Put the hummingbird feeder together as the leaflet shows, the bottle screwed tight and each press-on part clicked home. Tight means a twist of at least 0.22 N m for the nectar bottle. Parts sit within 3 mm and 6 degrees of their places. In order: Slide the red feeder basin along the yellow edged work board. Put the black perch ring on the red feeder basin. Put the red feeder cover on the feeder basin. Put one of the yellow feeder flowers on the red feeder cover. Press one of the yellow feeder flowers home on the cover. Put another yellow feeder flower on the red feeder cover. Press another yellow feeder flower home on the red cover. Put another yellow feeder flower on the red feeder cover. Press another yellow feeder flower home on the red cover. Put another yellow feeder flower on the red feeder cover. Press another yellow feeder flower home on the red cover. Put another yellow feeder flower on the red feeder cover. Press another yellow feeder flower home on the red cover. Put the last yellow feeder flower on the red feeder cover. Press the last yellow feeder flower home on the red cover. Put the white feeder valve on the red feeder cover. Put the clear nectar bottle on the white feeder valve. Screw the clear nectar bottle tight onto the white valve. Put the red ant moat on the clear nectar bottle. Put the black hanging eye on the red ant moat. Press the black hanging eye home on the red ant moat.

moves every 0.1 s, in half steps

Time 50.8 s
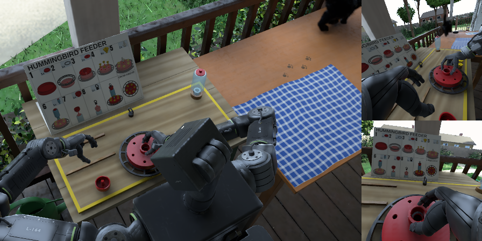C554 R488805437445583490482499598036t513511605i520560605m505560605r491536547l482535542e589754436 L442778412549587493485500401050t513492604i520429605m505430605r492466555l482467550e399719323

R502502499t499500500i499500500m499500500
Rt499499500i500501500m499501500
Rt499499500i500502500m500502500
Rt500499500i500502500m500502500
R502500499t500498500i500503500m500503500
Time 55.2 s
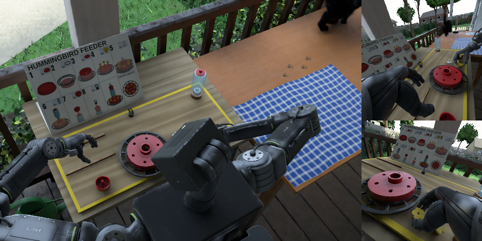C554 R521811440463589475444500583023t512519605i520556605m505554606r492534556l482533550e617737426 L442778412549587493485500401050t513492604i520429605m505430605r492466555l482467550e400719323

R500500497i500496500
hold
Rt501506499i500499499m500496499r500500499l500500499
Rt501511498i499497499m499494498r500500498l500500498
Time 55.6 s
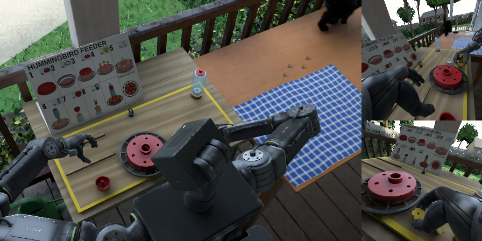C554 R521811439463589475444500583022t513519604i520555605m506554605r492534555l482533550e617737426 L442778412549587493485500401050t513492604i520429605m505430605r492466555l482467550e400719323

Rt501514497i499495499m499492498l501500498
Ri499494499m500494498r500500497l501500498
R500500497t500508499i500495499m500495499l501500498
Rt500508498r500500498
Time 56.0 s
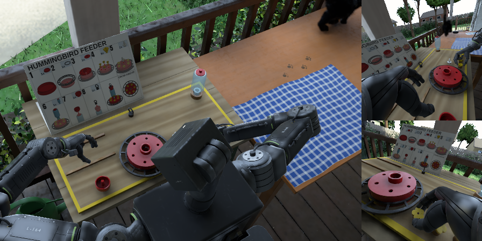C554 R521811439463589475444500583021t513520605i520554606m505554605r492534552l483533547e617737426 L442778412549587493485500401050t513492604i520429605m505430605r492466555l482467550e400719323

Rr500500498l500500498
Rt500509498m500495498r500500498l500500498
Rt501510498r500500498
Rt501512497i499494498m500494497r500500498l500501498
Rr500500498
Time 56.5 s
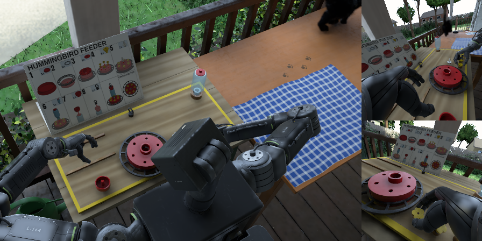C554 R521811439463589475444500583021t513521604i520554605m506554605r492534550l482533545e617737426 L442778412549587493485500401050t513492604i520429605m505430605r492466555l482467550e400719323

R499488498r500501498l500501498
R498468497t500508499i499496499m499496499
R487444502500502500500l500501499
R466426508500504500500r500501499
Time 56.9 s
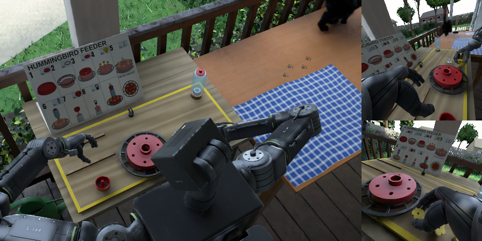C554 R520807439463589475444500583021t512520605i520554605m505554605r492534548l482534543e617735426 L442778412549587493485500401050t513492604i520429605m505430605r492466555l482467550e400719323

R437424519500506500500t501509498
R408436527500508500500
R389452534500510500500t501510497m500495498r499501500
R378462537500510500500t501509498e394518565
